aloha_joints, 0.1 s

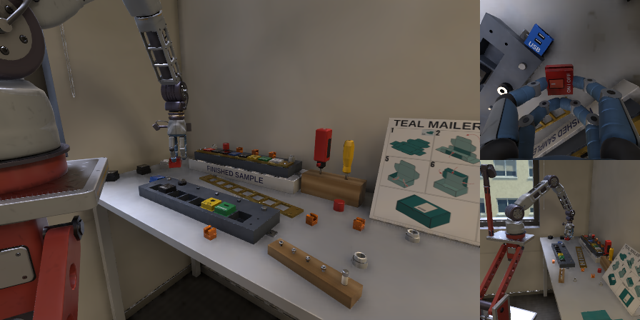R joints 35 51 98 1 32 -19, 701 -336 102, 0 1 -100, 96 -29 0, 32, tips 18 -24 145, 18 24 146, -18 4 141, -18 -5 141. Torso joints 513. Camera -221 -188 324, 88 -39 -25, -41 -91 -1
[0.615, 0.882, 1.706, 0.011, 0.555, -0.332, 0.26, 0.018, -0.024, 0.145, 0.018, 0.024, 0.146, -0.018, 0.004, 0.141, -0.018, -0.005, 0.141, 0.513]

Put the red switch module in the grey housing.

[0.608, 0.849, 1.779, 0.009, 0.519, -0.664, 0.14, 0.019, 0.019, 0.119, 0.018, -0.034, 0.100, -0.018, -0.038, 0.100, -0.018, 0.038, 0.102, 0.513]
